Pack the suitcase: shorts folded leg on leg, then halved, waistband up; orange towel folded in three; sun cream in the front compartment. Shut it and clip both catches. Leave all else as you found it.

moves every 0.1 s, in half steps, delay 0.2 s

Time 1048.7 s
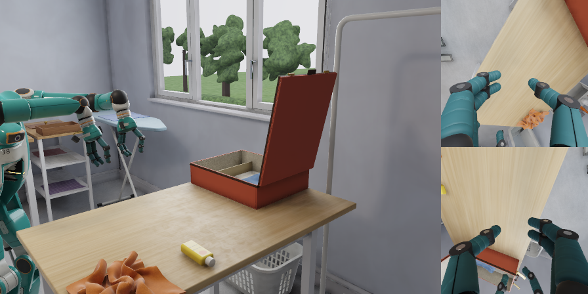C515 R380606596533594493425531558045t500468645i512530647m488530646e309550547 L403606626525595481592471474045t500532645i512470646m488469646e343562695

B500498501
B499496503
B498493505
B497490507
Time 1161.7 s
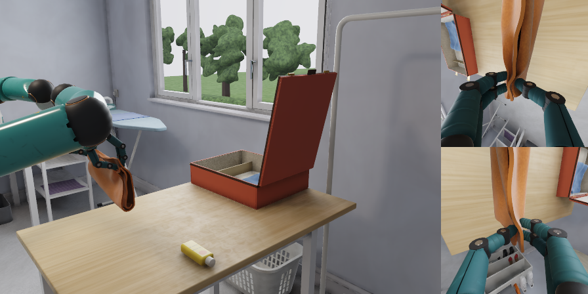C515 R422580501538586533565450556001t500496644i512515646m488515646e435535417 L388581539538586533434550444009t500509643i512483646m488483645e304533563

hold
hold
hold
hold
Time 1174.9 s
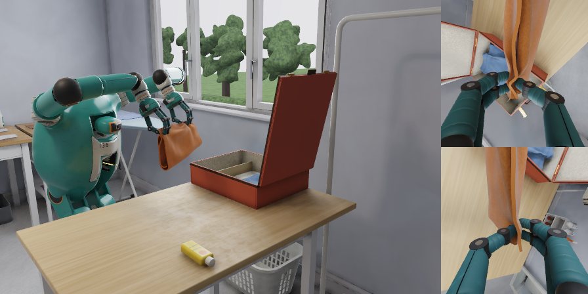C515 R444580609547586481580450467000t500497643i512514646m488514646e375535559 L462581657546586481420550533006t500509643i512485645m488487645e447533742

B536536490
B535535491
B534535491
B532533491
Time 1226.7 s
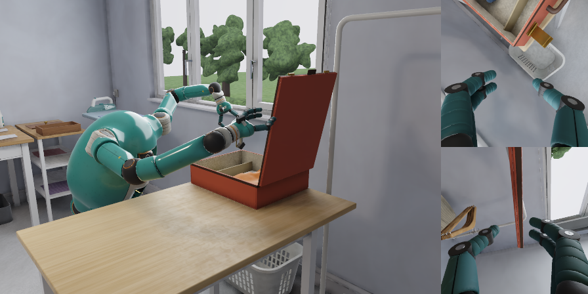C515 R539558572577474558437478574038t500471646i512527647m488527647e426602550 L514605754541591489412542522061t500540645i512462647m488462647e427567798

R526490522t500503499i500497499m500497499
R526490522t500509497i500493498m500493498
R526490522t500502499i500499499m500498499
R527492520t500507498i500495499m500495499
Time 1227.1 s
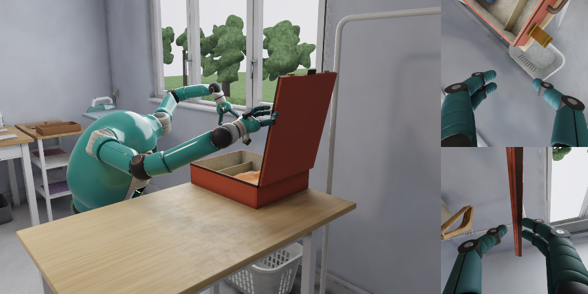C515 R545556577577475559436479574019t500482644i512519645m488518646e431599554 L514605754541591489412542522061t500540645i512462647m488462647e427567798

R527494517
R524498514
R516500507t500502500m500495499
R507498502t500502500i500497500m500495499
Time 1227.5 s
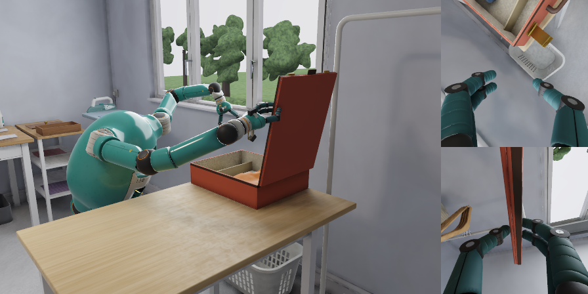C515 R549554580577475559436479574013t500486643i512515645m488517646e436597559 L514606754541591489412542522061t500540645i512462647m488462647e427567798

Rt500503499i500497499m500496499
Rt500504499i500496499m500495499
Rt500505499i500496499m500495499
Rt500503499i500498500m500497499
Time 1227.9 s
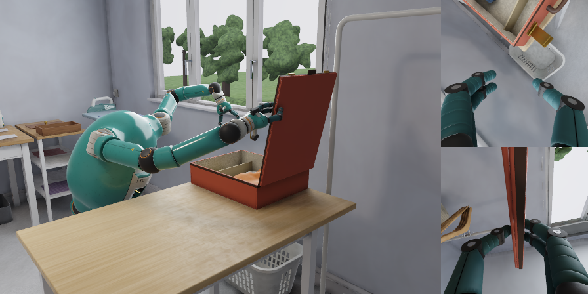C515 R550554580577475559437479574007t500488643i512512645m488513645e437596560 L514605754541591489412542522061t500540645i512462647m488462647e427567798

Rt500502500
Rt500501500i500501501m500498500
Rt500499501i500502501m500499500
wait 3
R492498506497498497500i500501501m500499500
R483496514495498494500t500499500i500502501
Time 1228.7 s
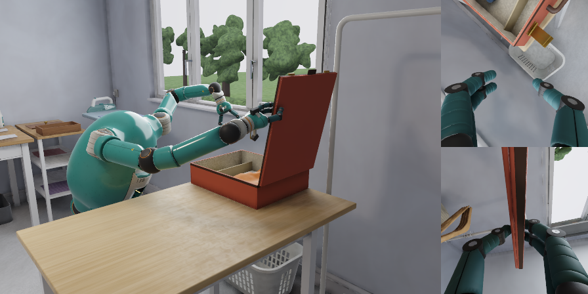C515 R550554580577475559437479574008t500487644i512512645m488513646e437596559 L514605754541591489412542522061t500540645i512462647m488462647e427567798

R476494525491498492500
R473492530490500490500m500500501
R471492534488500489500t500501500
R471494534488500489500m500501500
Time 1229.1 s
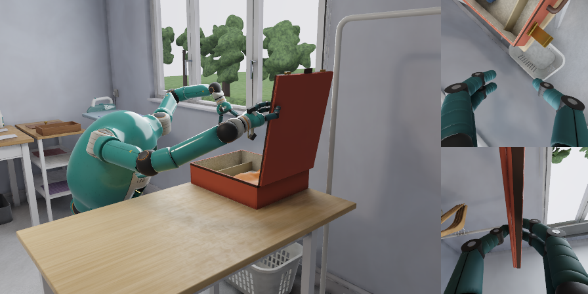C515 R546553585575474560435487575011t500485645i512513646m488513646e434599556 L514605754541591489412542522061t500540645i512462647m488462647e427567798

R470496533490500490500t500499500i500502500m500502500
R471496531490498490500
R483500520492498494500
hold
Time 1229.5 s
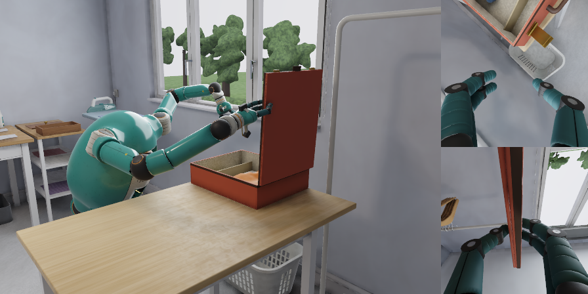C515 R539552592573474563435498576014t500483646i512515646m488514647e430601553 L514605754541591489412542522061t500540645i512462647m488462647e427567798

R501500502t500501500
hold
hold
R510500490504500505500t500499500i500502500m500502500
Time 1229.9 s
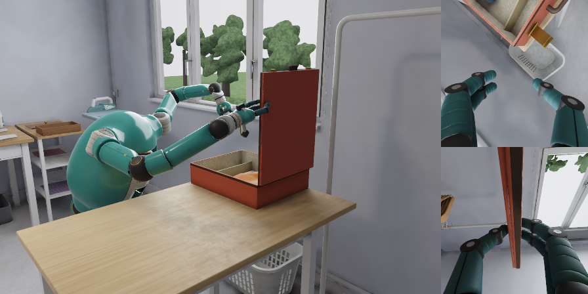C515 R539552593573474563434500575015t500483646i512515646m488515647e430601553 L514605754541591489412542522061t500540645i512462647m488462647e427567798

R514500483505502506500m500503500
R500500503500502500500t500498500
R478498526491500492500
R467498535487500487500
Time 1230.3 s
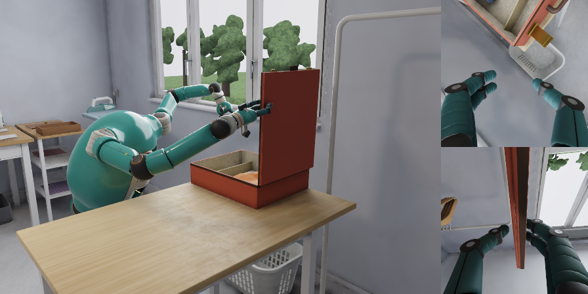C515 R540552592574474563435498576018t500482646i512517646m488517647e430600553 L514606754541591489412542522061t500540645i512462647m488462647e427567798

R465498539487500487500
R467502538487500490500
R465504539485498489500t500502499
R467506538487498487500
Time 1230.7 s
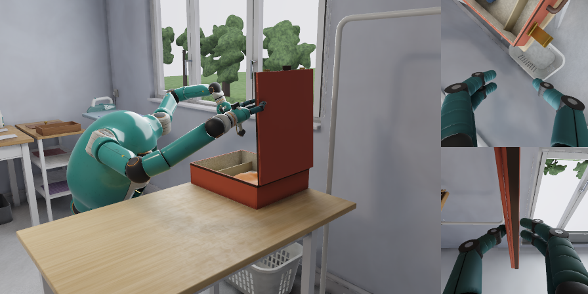C515 R532552601571475565436513575020t500480646i512517646m488518647e426602550 L514605754541591489412542522061t500540645i512462647m488462647e427567798

R467508538487500487500
R468510537487500487500t500501500
R468512537485500489500
R468512537487500490500
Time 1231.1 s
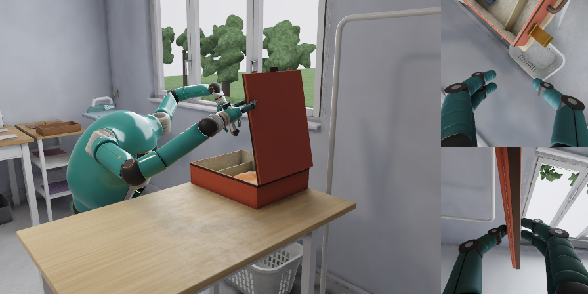C515 R525553609569475568437525574018t500482645i512517646m488518647e423604547 L514605754541591489412542522061t500540645i512462647m488462647e427567798

R468512537487500487500
R468516537487498487500t500499500
R470518536487498490500
R470518533485500489500
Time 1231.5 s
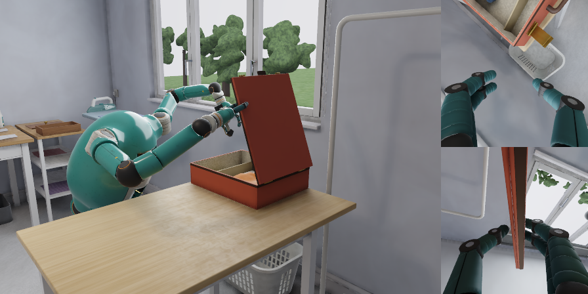C515 R518557617567476570440538570019t500482645i512517646m488519647e420604545 L514605754541591489412542522061t500540645i512462647m488462647e427567798

R470520533487500487500
R471522534488500489500m500498499
R471524534485500489500
R471524531485500489500
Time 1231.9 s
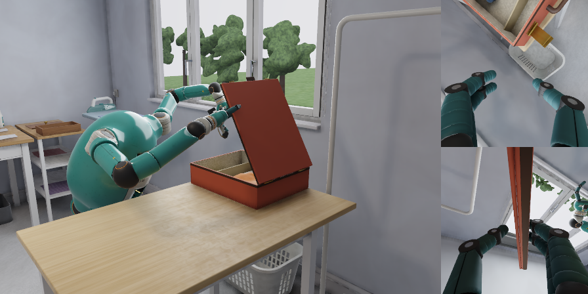C515 R511561625565477573444550566020t500481645i512517646m488519647e417604544 L514605754541591489412542522061t500540645i512462647m488462647e427567798

R471526531487498487500m500498500
R471526531487498487500
R473528530487500490500
R475530529487500490500m500497499
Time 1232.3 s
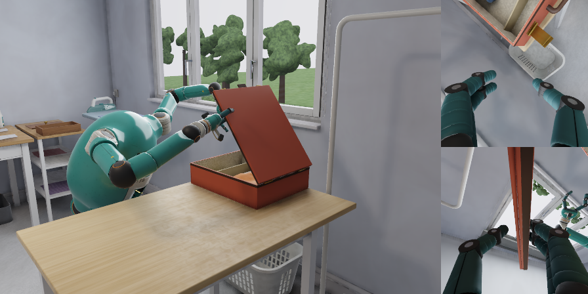C515 R504568633563479575449563559020t500481645i512517646m488519647e415603542 L514606754541591489412542522061t500540645i512462647m488462647e427567798

R475532529487500487500
R476532528487500487500
R476534528485500489500m500497499
R475536526485498489500
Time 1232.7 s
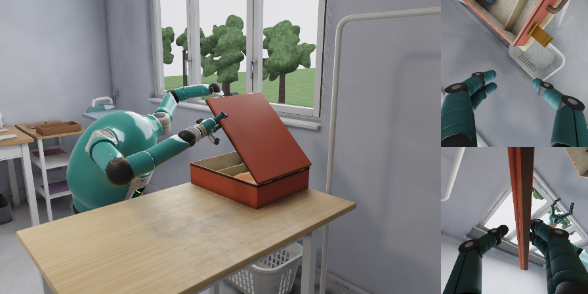C515 R500574639561481577455572553019t500481645i512517646m488518647e413599541 L514605754541591489412542522061t500540645i512462647m488462647e427567798

R476536525487498490500m500496499
R479538525487500490500
R479536522485500489500
R479540522485500489500
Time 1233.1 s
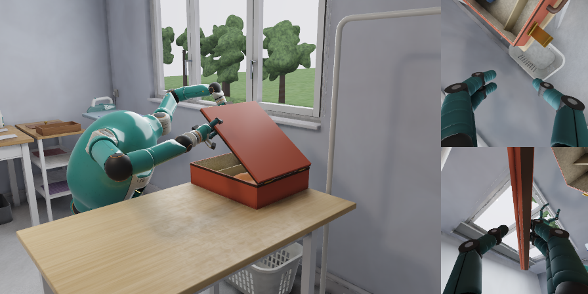C515 R494584645560485579462582544019t500481645i512517646m488518647e413594541 L514605754541591489412542522061t500540645i512462647m488462647e427567798

R479540522487500490500
R481540521487500490500
R483542520487498487500
R483544520487498487500e511504507
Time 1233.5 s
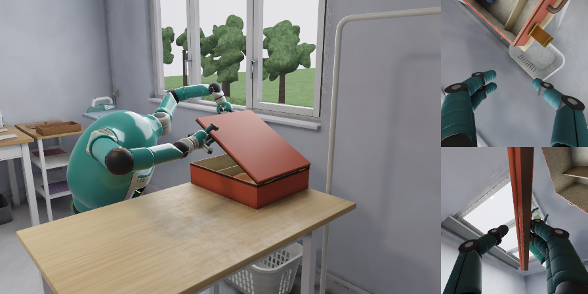C515 R491592649559488580469588537019t500481645i512517646m488518647e414591541 L514605754541591489412542522061t500540645i512462647m488462647e427567798

R484544516487500490500
R486542514485500489500
R484546516487500490500
R487542513488500492500
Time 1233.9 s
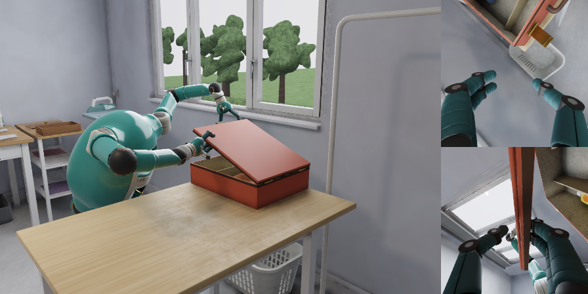C515 R487602653557491581477594527019t500481645i512517646m488518647e416592543 L514606754541591489412542522061t500540645i512462647m488462647e427566798

R490536510490500490500m500496499
R492526506492500494500
R495518504495498497500
R497508503m500495499
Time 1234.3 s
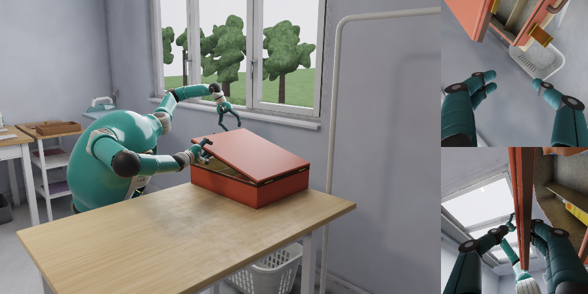C515 R485610655557493582484597519019t500481645i512517646m488518647e418595544 L514606754541591489412542522061t500540645i512462647m488462647e427566798

hold
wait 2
R502498499 B499500500
R502498496 B498501500
R502498496 B498501500
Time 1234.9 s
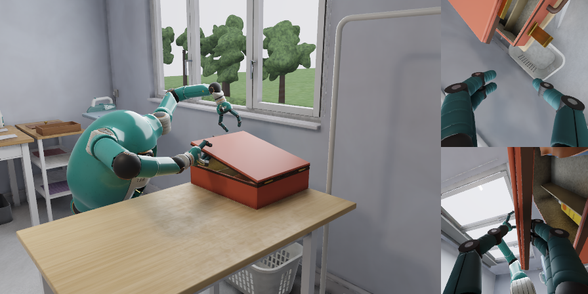C515 R485611656556494582484597518019t500481645i512517646m488518647e418596544 L514606754541591489412542522061t500540645i512462647m488462647e427566798

R503498495 B497502500
R506498492m500494498e500494500 B496502500
R508498491e499494498 B495502500
R510498490e496502498 B494503500
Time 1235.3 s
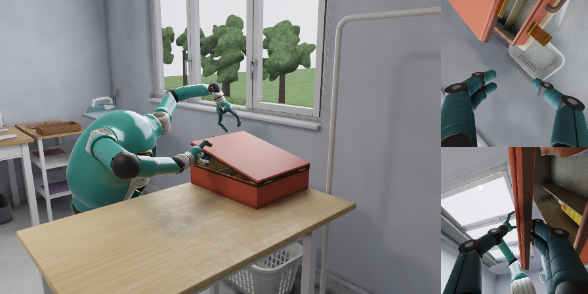C515 R485611656556493582484597519019t500481645i512518646m488518647e417596545 L513606755541591489412542522061t500540645i512462647m488462647e426566799

R508498488e492508496 B493503500
R510500487 B493503500
R511498485 B492504500
R513498484 B492504500
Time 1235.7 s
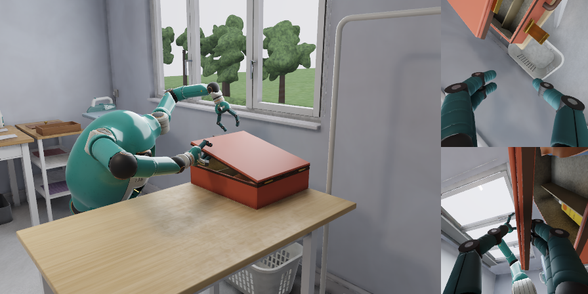C515 R485611655556493582484597518019t500481645i512518646m488518647e413597546 L511605757541591489412542522061t500540645i512462647m488462647e424566801

R513498484m500494498 B491504500
R514500483 B490505500
R516500482 B489506500
R517500480 B489506500
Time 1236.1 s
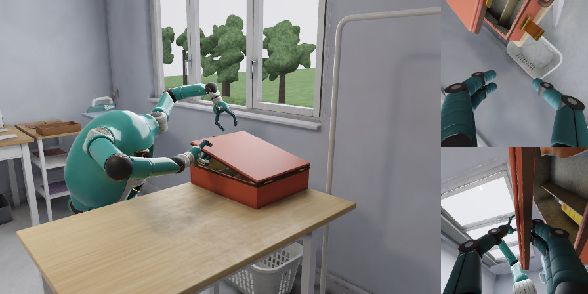C515 R485611655556493582484597519019t500481645i512518646m488518647e409599549 L508605760541591489412542522061t500540645i512462647m488462647e421566805

R519498479m500494498 B488505500
R519498479500502500500 B488505500
R518500478 B488506500
R519500476 B487507500
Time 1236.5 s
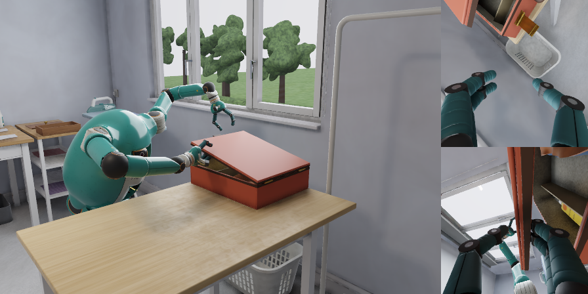C515 R485611655557493582484597519019t500481645i512518646m488518646e405597553 L504605765541591489412542522061t500540645i512462647m488462647e417566809

R522500477 B486507500
R522498477 B486507500
R521498475 B486507500
R524500475m500495499 B485507500
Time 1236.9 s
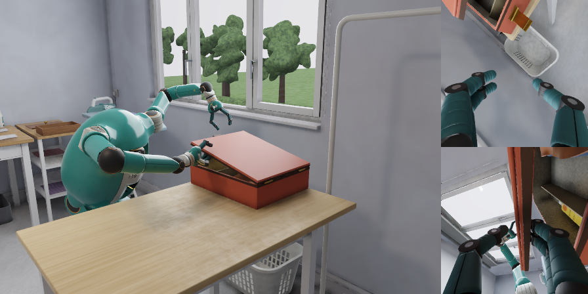C515 R485611655557493582484597519019t500481645i512518646m488517646e401593558 L499605770541591489412542522061t500540645i512462647m488462647e412566814

R524500475 B485507500
R522500474 B485507500
R522500474 B485507500
R524498475 B485507500
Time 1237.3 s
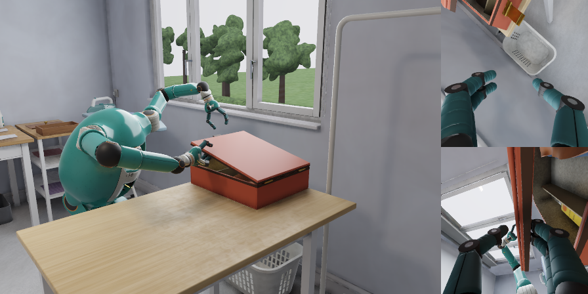C515 R485611655557493582485597519019t500481645i512518646m488518647e397589564 L494605775541591489412542522061t500540645i512462647m488462647e407566819

R525498474 B484507500
R524500472 B484507500
R522500474 B485508500
R522500474 B485508500
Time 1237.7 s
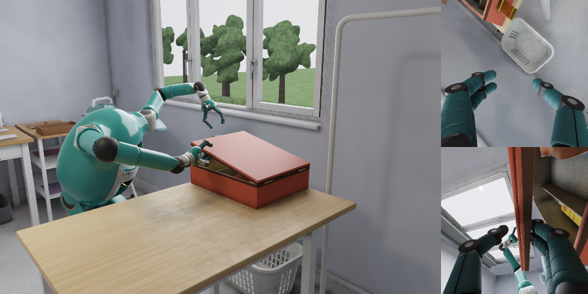C515 R485611655557493582484597519019t500481645i512518646m488518647e393587571 L489605780541591489412542522061t500540645i512462647m488462647e402566825

R525498474 B485507500
R522498474 B485507500
R522500474 B485507500
R524500475 B485507500
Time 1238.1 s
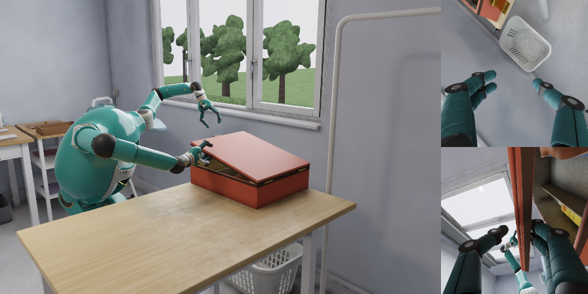C515 R485611655557493582484597519019t500481645i512518646m488518647e390586578 L485606785541591489412542522061t500540645i512462647m488462647e397566830

R524498475 B486507500
R521498475 B486507500
R522500477m500494498 B486507500
R521500478 B487506500
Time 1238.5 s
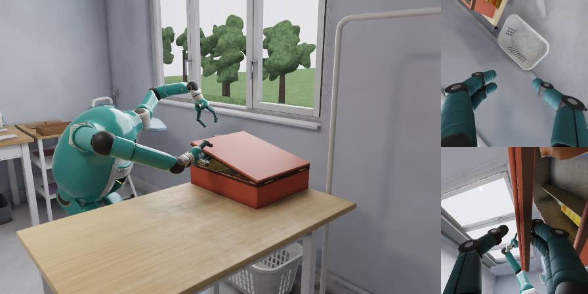C515 R485611655557493582484597519019t500481645i512518646m488518647e388585585 L479605791541591489412542522061t500540645i512462647m488462647e392566835

R519498479 B487506500
R519498479 B488506500
R517498480 B488506500
R517498480 B489505500
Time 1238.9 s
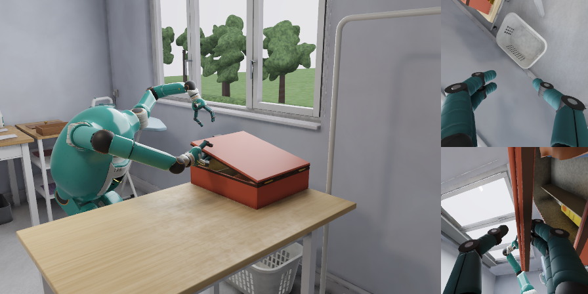C515 R485611655557493582484597519019t500481645i512518646m488517647e386585591 L476605795541591489412542522061t500540645i512462647m488462647e388566840

R516498482 B489505500
R514500483 B490505500
R514500483 B491505500
R514500486 B491504500
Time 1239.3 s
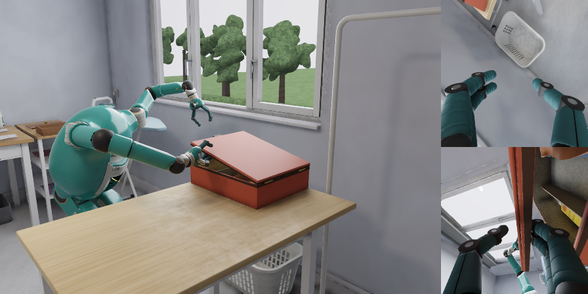C515 R485611655557493582484597519019t500481645i512518646m488518647e384586596 L472605799541591489412542522061t500540645i512462647m488462647e384566844

R513500487 B492504500
R510498487m500495498 B493503500
R511498488 B493503500
R510498490 B494503500
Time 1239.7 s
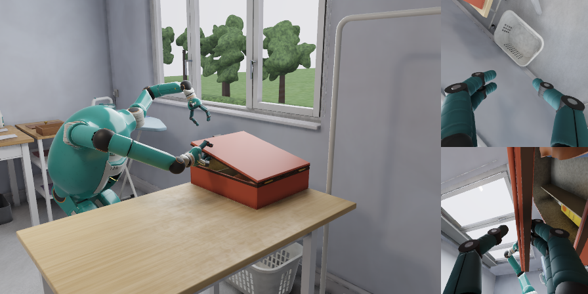C515 R485611655557493582484597519019t500481645i512518646m488517647e384587601 L469605803541591489412542522061t500540645i512462647m488462647e382566847

R506498492 B495502500
R506500492 B496502500
R505500493 B497502500
R503500495m500494498 B497501500
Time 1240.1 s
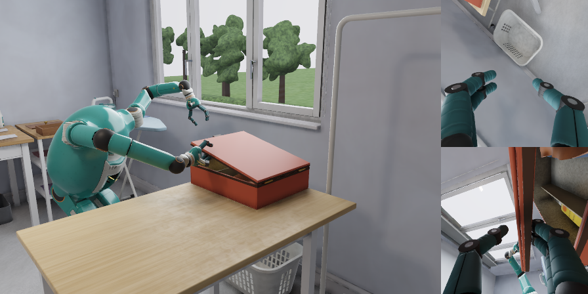C515 R485611655557493582484597519019t500481645i512518646m488518646e383587604 L467605804541591489412542522061t500540645i512462647m488462647e380566849

hold
R500498497
hold
hold
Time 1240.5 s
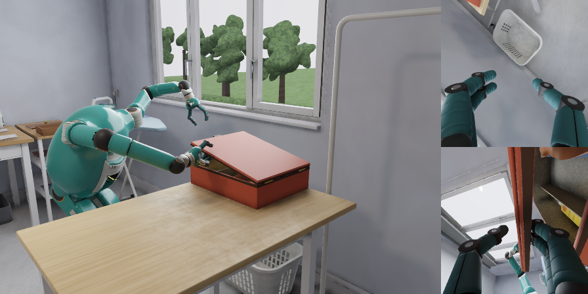C515 R485611655557493582484597519019t500481645i512518646m488518646e383588605 L466605805541591489412542522061t500540645i512462647m488462647e379566849

hold
R500500500 E502500
E518500
Rm500494499 E548500
E580500
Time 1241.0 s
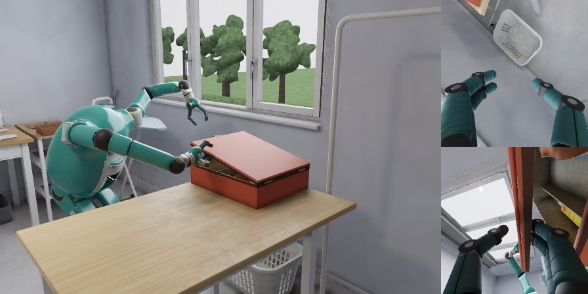C515 R485611655557493582484597519019t500481645i512518646m488517646e383588605 L466605805541591489412542522061t500540645i512462647m488462647e379566849

E602500
E606500
E591500
E559500
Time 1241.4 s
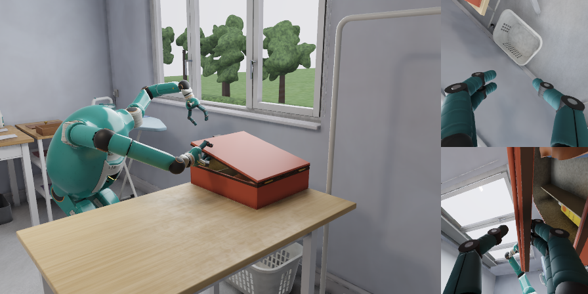C515 R485611655557493582484597519019t500481645i512518646m488517647e383588605 L466605805541591489412542522061t500540645i512462647m488462647e379566849

hold
Rm500495498
hold
hold
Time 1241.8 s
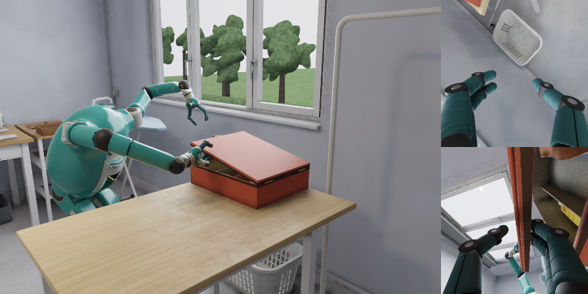C515 R485611655557493582484597519019t500481645i512518646m488517647e383588605 L466605805541591489412542522061t500540645i512462647m488462647e379566849

hold
hold
L501500484498502498500
L501500466498506494500
L504500446495510490500
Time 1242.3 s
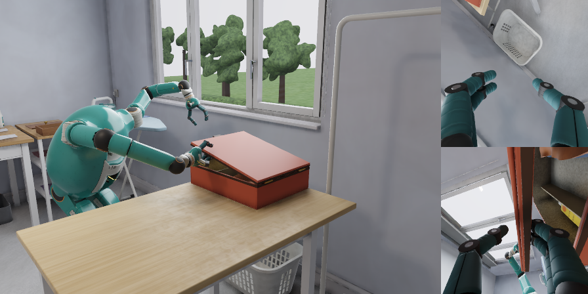C515 R485611655557493582484597519019t500481645i512518646m488517646e383588605 L467606802542590488413543523061t500540645i512462647m488462647e379566849

L504500431493510489500
L506500425493512487500
Rm500496499 L506502425495512486500
L508500425493512489500
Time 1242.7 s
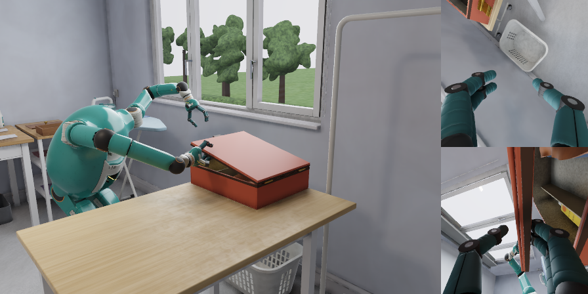C515 R485611655557493582484597519019t500481645i512518646m488517646e383588605 L468606787548585481419552528061t500540645i512462647m488462647e383566849

L510500425493514489500
L510502427493514487500
L512500429493512487500
L512500427493512487500
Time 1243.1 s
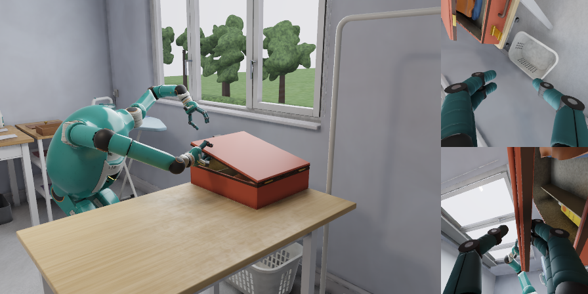C515 R485611655557493582484597519019t500481645i512518646m488517647e383588605 L470606771554579471428561533061t500540645i512462647m488462647e391567847

L514502427493512487500
L516502428493512489500
L516500428493512489500
L518498428495510488500
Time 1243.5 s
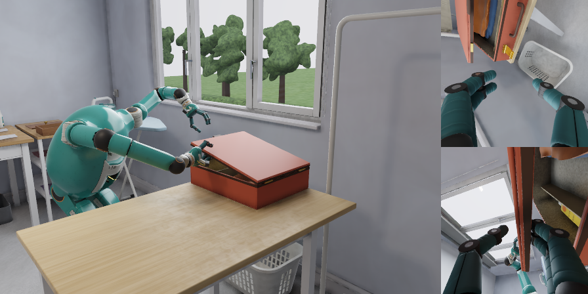C515 R485611655557493582484597519019t500481645i512518646m488518647e383588605 L473606757557573464436568535061t500539645i512462647m488462647e403568843

L518498428495510488500
L520496430495510490500
L522496430495510490500
L524496430495510488500e553510462
